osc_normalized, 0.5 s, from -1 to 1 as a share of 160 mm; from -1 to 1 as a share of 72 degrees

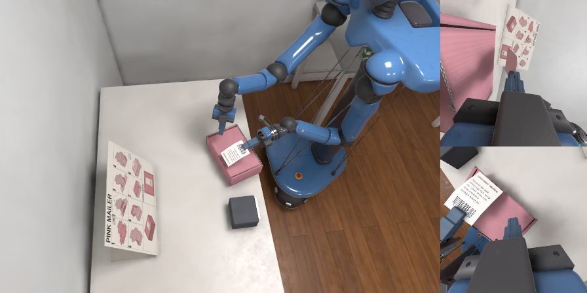R 642 165 957, 12 32 -94, 93 -37 0, 0. L 548 249 941, 94 31 -14, 13 5 99, 0. Base. Camera 836 926 2180, -12 -48 -87, -99 16 5

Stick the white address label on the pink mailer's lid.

[0.000, 0.000, 0.000, 0.000, 0.000, 0.000, 0.99, -0.027, -0.380, -0.112, 0.000, 0.000, 0.000, 0.99, 0.000, 0.000, 0.000]
